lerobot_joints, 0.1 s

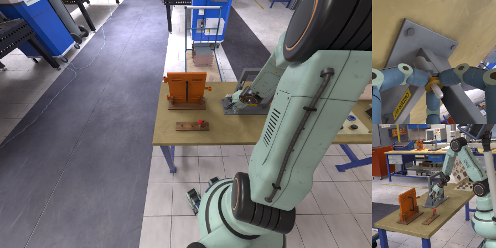R joints 40 18 128 115 14 -126, 391 -301 90, 50 -23 -83, 76 -35 55, 16, tips 0 -16 131, 14 7 132, -15 7 132. Torso joints 262. Base. Camera 37 180 658, 49 -23 -84, -43 -90 0
{"j1.pos": 40.2, "j2.pos": 18.1, "j3.pos": 128.3, "j4.pos": 115.2, "j5.pos": 14.0, "j6.pos": -125.8, "grip.pos": 12, "thumb_x.pos": 0.0, "thumb_y.pos": -16.4, "thumb_z.pos": 131.4, "index_x.pos": 13.8, "index_y.pos": 7.4, "index_z.pos": 131.8, "middle_x.pos": -14.9, "middle_y.pos": 7.4, "middle_z.pos": 132.1, "t1.pos": 262.4, "forward.pos": 0.0, "left.pos": 0.0, "turn_left.pos": 0.0}

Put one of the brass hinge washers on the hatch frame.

{"j1.pos": 40.0, "j2.pos": 19.9, "j3.pos": 128.4, "j4.pos": 121.9, "j5.pos": 14.8, "j6.pos": -132.6, "grip.pos": 0, "thumb_x.pos": 0.0, "thumb_y.pos": -13.0, "thumb_z.pos": 129.8, "index_x.pos": 8.9, "index_y.pos": 5.1, "index_z.pos": 129.3, "middle_x.pos": -8.3, "middle_y.pos": 2.8, "middle_z.pos": 128.0, "t1.pos": 262.3, "forward.pos": 0.0, "left.pos": 0.0, "turn_left.pos": 0.0}
